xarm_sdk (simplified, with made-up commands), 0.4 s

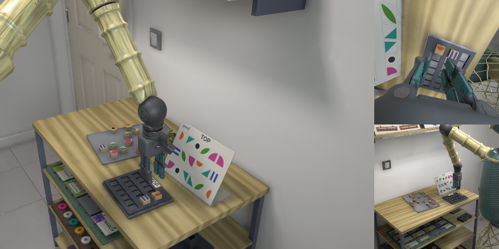R 485 -496 102, 1 -1 -100, -85 53 -1, 34. Base. Camera -412 -933 825, 83 30 -47, 36 -93 4
arm.set_servo_cartesian([485.1, -495.5, 102.4, -179.4, 0.0, -121.8])
arm.set_gripper_position(256)
base.move(0.0, 0.0, 0.0)

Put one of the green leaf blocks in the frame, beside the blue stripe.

arm.set_servo_cartesian([544.8, -436.1, 121.2, -179.4, 0.0, -104.0])
arm.set_gripper_position(258)
